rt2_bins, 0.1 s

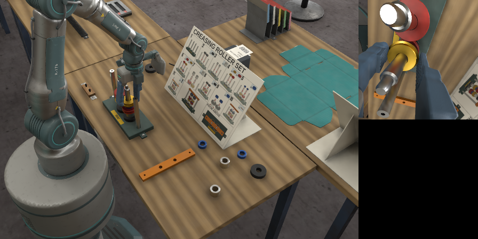R 383 30 112, -6 1 -100, 98 -20 -6, 55. Base. Camera -264 -873 1111, 49 50 -71, 71 -70 0

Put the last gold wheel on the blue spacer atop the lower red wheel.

0 128 128 127 128 128 128 70 128 128 128
